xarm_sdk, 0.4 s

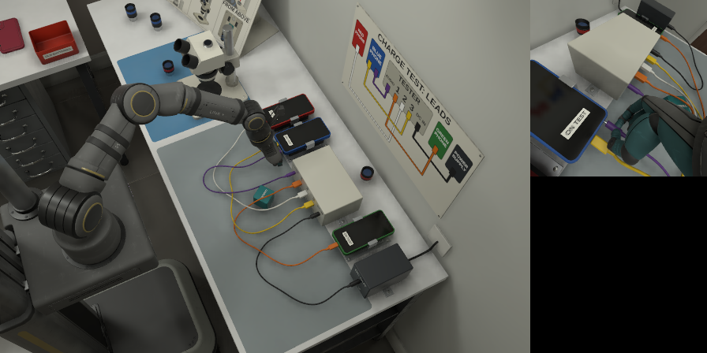R 591 112 39, 28 43 -86, 0 -90 -45, 0, tips 14 31 90, 15 46 93, 6 38 53. Base. Camera 219 -596 1300, 22 45 -87, 90 -43 0
arm.set_servo_cartesian([591.2, 112.4, 38.8, -152.6, -14.3, -7.6])
arm.set_gripper_position(0)
arm.move_thumb(14.4, 31.2, 90.2)
arm.move_index(15.5, 45.7, 92.7)
arm.move_middle(5.6, 37.8, 52.7)
base.move(0.0, 0.0, 0.0)

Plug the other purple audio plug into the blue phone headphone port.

arm.set_servo_cartesian([598.9, 111.7, 40.4, -152.7, -14.3, -7.6])
arm.move_thumb(20.0, 57.7, 66.4)
arm.move_index(22.6, 19.2, 66.4)
arm.move_middle(5.6, 37.1, 53.1)
base.move(0.1, -0.2, 0.0)
